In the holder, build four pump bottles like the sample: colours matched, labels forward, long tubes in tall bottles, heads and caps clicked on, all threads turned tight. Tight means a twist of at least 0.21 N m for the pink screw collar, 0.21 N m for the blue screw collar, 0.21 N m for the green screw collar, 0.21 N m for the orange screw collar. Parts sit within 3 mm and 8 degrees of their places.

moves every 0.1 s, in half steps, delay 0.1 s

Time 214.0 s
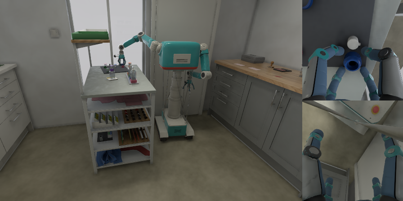C524 R631690776499600500508500600126t500427623i572500623m500572623r428500623e660625710 L408617791500600499407500537046t500530623i529500623m500470623r470500623e473533803

Lt500495500i494500500m500505500r505500500
Lt500495500i494500500m500505500
Lt500495500i494500500m500505500r505500500
Lt500495500i494500500m500505500r505500500
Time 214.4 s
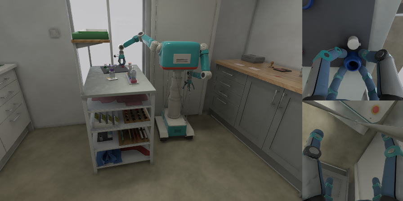C524 R631690776499600500508500600126t500427623i572500623m500572623r428500623e660625710 L408617791500600499407500537033t500523623i522500623m500476623r475500623e473533803

Lt500499500i494500500m500502500r505500500
Lt500496498i493500497m500506498r505500498
Lt500489494i484500491m500516492r515500492
Lt500483491i476500485m500525487r524500487
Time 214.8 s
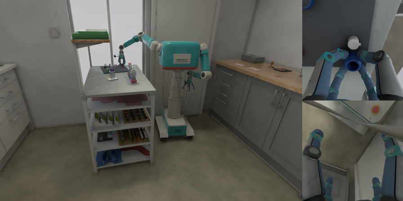C524 R631690776499600500508500600126t500427623i572500623m500572623r428500623e660625710 L408617791500600499407501537028t500520623i519500624m500478623r478500623e473533803

Lt500482490i475500484m500526485r525500486
L500494498t500483491i475500485m500525486
L501476490500494500500
L504458478500484500500i476500486
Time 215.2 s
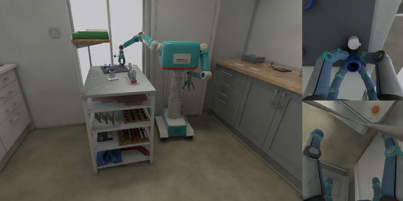C524 R631690776499600500508500600126t500427623i572500623m500572623r428500623e660625710 L408616791500600499407501536026t500519622i518500623m500480623r479500622e473532803

L510442455502462500500
L517434431502442500500
L520432414500430500500
L521432406500422498500
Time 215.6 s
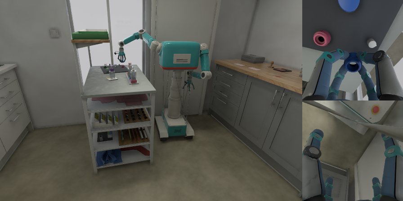C524 R631690776499600500508500600126t500427623i572500623m500572623r428500623e660625710 L411604779500600500400500504026t500519622i518500623m500480623r479500622e475525802

L524434402500418498500
L526438400500418498500
L528442400500418498500
L528446398500416498500
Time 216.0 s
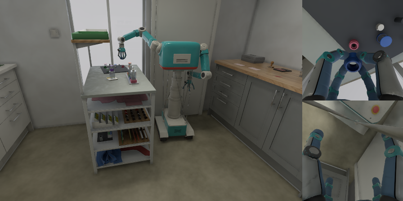C524 R631690776499600500508500600126t500427623i572500623m500572623r428500623e660625710 L416590758501600501416501446026t500519622i518500623m500480623r479500622e474519798

L530452398498414498500
L532458399498414498500e469494471
L534464399498414500500
L536470397498414500500
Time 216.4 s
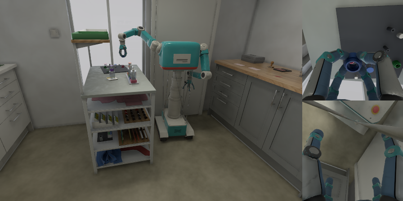C524 R631690776499600500508500600126t500427623i572500623m500572623r428500623e660625710 L423581736501600501466502406026t500519622i518500623m500480623r479500622e469517793

L536474399496414500500
L538478401496414500500
L538482401498414500500
L540486401500414500500
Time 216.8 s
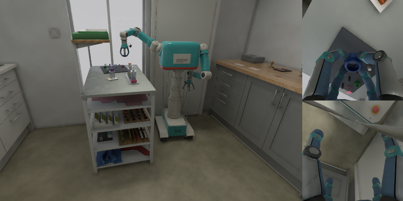C524 R631690776499600500508500600126t500427623i572500623m500572623r428500623e660625710 L431576714500600499530499405026t500519622i518500623m500480623r479500622e459519784

L538490403500414500500
L537492405500416500500
L537492405500416500500
L537494407500414500500
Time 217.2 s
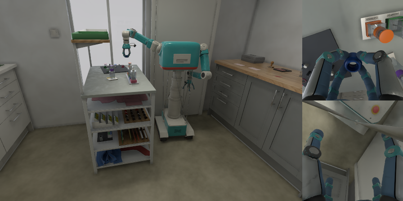C524 R631690776499600500508500600126t500427623i572500623m500572623r428500623e660625710 L440574694500600500581500442026t500519622i518500623m500480623r479500622e447521768

L535496409500414500500
L535498411500414500500
L535502411502414500500
L533506413502414500500
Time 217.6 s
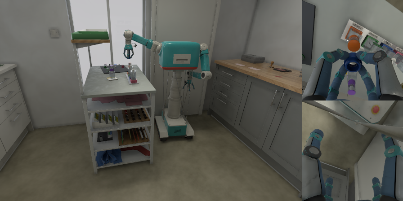C524 R631690776499600500508500600126t500427623i572500623m500572623r428500623e660625710 L447573674500600500600500503026t500519622i518500623m500480623r479500622e440525748

L530510415500414500500
L530514419500412498500
L530520421500412498500
L528526422500414500500
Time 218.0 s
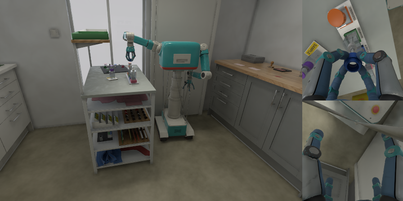C524 R631690776499600500508500600126t500427623i572500623m500572623r428500623e660625710 L454576655500600501578499563026t500519622i518500623m500480623r479500622e439528728

L525532426498416500500
L521534432498420498500
L515530445498434498500
L512522461498452500500
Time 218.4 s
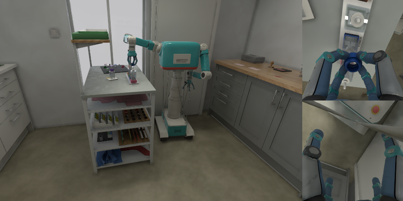C524 R631690776499600500508500600126t500427623i572500623m500572623r428500623e660625710 L459584640501600501528499596026t500519622i518500623m500480623r479500622e442532712

L506510480498474500500
hold
L500498502
hold
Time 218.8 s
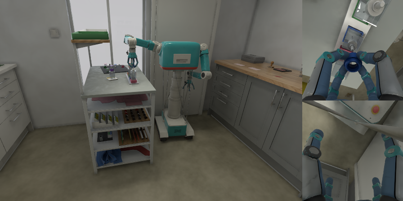C524 R631690776499600500508500600126t500427623i572500623m500572623r428500623e660625710 L460586636501600500512500599026t500519622i518500623m500480623r479500622e444534707

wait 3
L500498502t500484492m499525486
Lm499525486
Lm499525486
Lm499525486
Lm499525486
L495504506m499525486
L487514513498500502500m499525486
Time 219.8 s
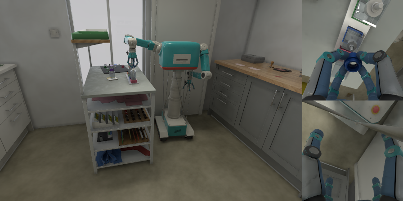C524 R631690776499600500508500600126t500427623i572500623m500572623r428500623e660625710 L461586636501600500512500599026t500519622i518500623m500480623r479500622e443534707

L485524515m499525486
L489530511m499525486
L496528504498500500500i476499486m499525486
L498524502i476499486m498525485r525499486
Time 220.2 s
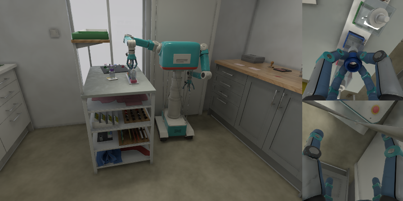C524 R631690776499600500508500600126t500427623i572500623m500572623r428500623e660625710 L458591639500600499512501599026t500519622i518500623m500480623r479500622e442534710

L500516502i476499486m498525485r525499486
Li476499486m498525486r525499486
Li476499486m498524486
Li476499486m498525486
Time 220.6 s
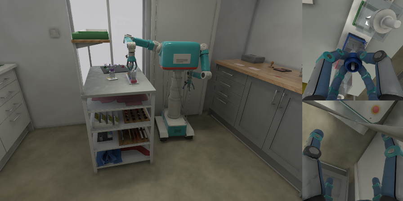C524 R631690776499600500508500600126t500427623i572500623m500572623r428500623e660625710 L458595639500600498512502599026t500519622i518500623m500480622r479500622e442534711

Li476499486m498525486
L500502498500516500500t500485493i478499488m498523488r523499488
L500502500500546500500t500486494i479499489m498521489r521499489
L500502500500578500500t500487494i480499490m498520490r520499490
L500502500500602500500i481499490m498519490
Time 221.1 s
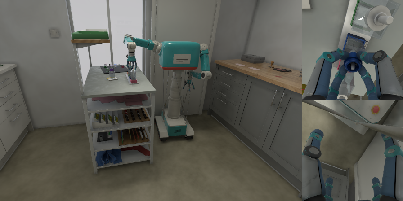C524 R631690776499600500508500600126t500427623i572500623m500572623r428500623e660625710 L458595639500600498527502596026t500519623i518500623m500480622r479500622e442534711

L500502500500616500500t500488495i482499491m498518491r518499491
L500502500500620500500t500489495i483499492m498517492r517499492
L500502500500620500500i484499492m498517492
L500502500500620500500m498517492
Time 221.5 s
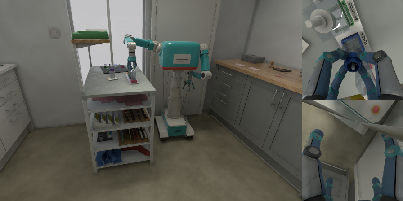C524 R631690776499600500508500600126t500427623i572500623m500572623r428500623e660625710 L458595639499600499593501537026t500519623i518500623m500480622r479500622e442534710

L500502500500620500500t500490495m498516492r516499492
L500502500500620500500m498516493
L500502500500620500500t500490496m498516493
L500502500500620500500t500488495i482500491m498518491r518500491
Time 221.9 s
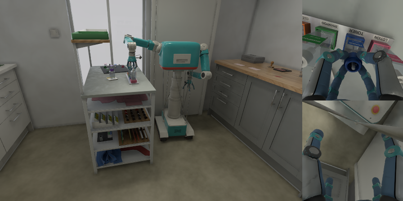C524 R631690776499600500508500600126t500427623i572500623m500572623r428500623e660625710 L458595639499600500593501462026t500520622i518500623m500480622r479500622e442534709

L500502500500620500500t500487494i480500490m498520490r520500490
L500502500500620500500m498520490
L500502498502620500500i481500490m498519490
L500502498502620500500m498519491r519500491
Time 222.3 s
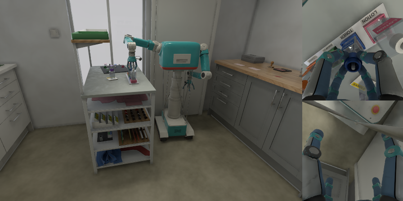C524 R631690776499600500508500600126t500427623i572500623m500572623r428500623e660625710 L458595639500600501530501405026t500519623i518500623m500480622r479500622e442534709

L500502500500620500500t500488495i482500491m498519491
L500502500500620500500m498519491
L500502500500620500500m498519491
L500502498502620500500m498518491r518500491
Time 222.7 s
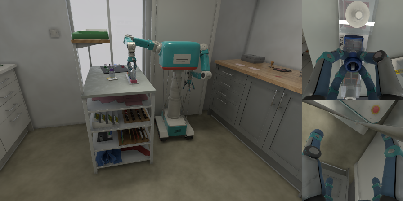C524 R631690776499600500508500600126t500427623i572500623m500572623r428500623e660625710 L458595639502600501437502423026t500519623i518500623m500480622r479500622e442534709

L500502500502620500500t500489495m498518492r518500492
L500502500500620500500i483500492m498518492
L500502500500620500500m498517492r517500492
L500502500500620500500i484500492m498517492
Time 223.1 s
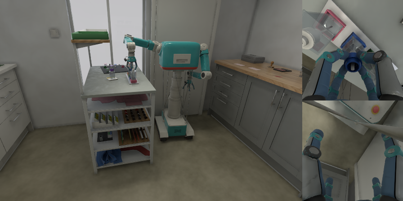C524 R631690776499600500508500600126t500427623i572500623m500572623r428500623e660625710 L458595639502600499401502489026t500519623i518500623m500480622r478500622e442534710

L500502500500612500500m498517492
L500502500500594500500m498517492
L500500500502566500500t500495498i492500497m499509497r509500497
L500498498502534498500t500501500i499500500m500501500r501500500
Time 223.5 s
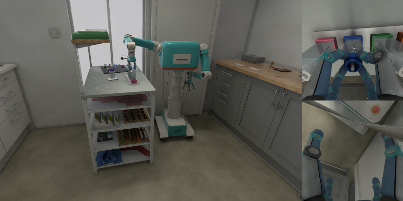C524 R631690776499600500508500600126t500427623i572500623m500572623r428500623e660625710 L458595639501600498423502563026t500519623i518500623m500480622r478500622e442534710

L500498498500494498500t500501500i501500500m500499500r499500500
L500498498500452500500t500502500i502500500m500497500r498500500
L502498500500420500500t500503500i503500500m500496500r497500500
L502498500500398500500t500505500i507500500m500495500r495500500
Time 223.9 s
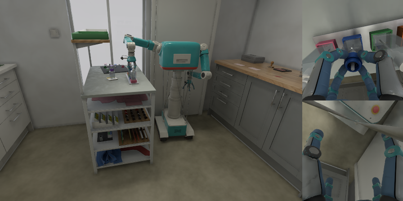C524 R631690776499600500508500600126t500427623i572500623m500572623r428500623e660625710 L458595639501600499421502562031t500522623i520500623m500478623r476500623e442534710

L502498500500386500500i507500500m500497500r495500500
L502498500500382500500t500503500i505500500m500498500r498500500
L502498500500380500500i502500500
L500498502500380502500r501500500
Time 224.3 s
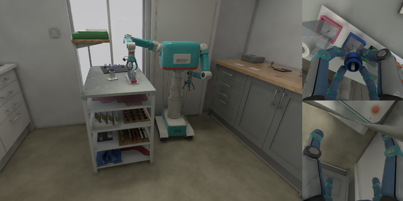C524 R631690776499600500508500600126t500427623i572500623m500572623r428500623e660625710 L458595639502600500403502475040t500527623i527500623m500473623r472500623e442534709

L500498502500382502500
L500498502500382500500
L500498500500380500500
L500498500498380500500
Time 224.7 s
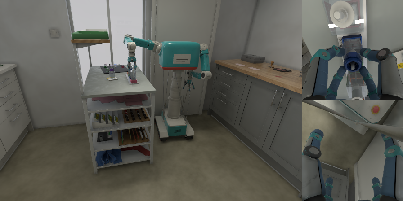C524 R631690776499600500508500600126t500427623i572500623m500572623r428500623e660625710 L458595639500600501458501409040t500527623i527500623m500473623r473500623e442534709

L500498500498382500500
L498498500500382500500
L498498500500382500500
L500498500500382500500
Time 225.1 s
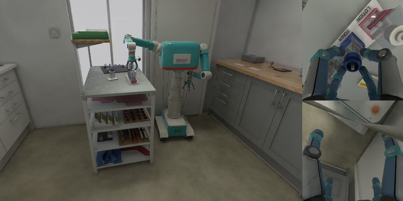C524 R631690776499600500508500600126t500427623i572500623m500572623r428500623e660625710 L458595639500600500534500406040t500527623i527500623m500473623r473500623e442534710

L500496502500380500500
L500498502502380500500
L500498500502382500500
L500498498500382500500
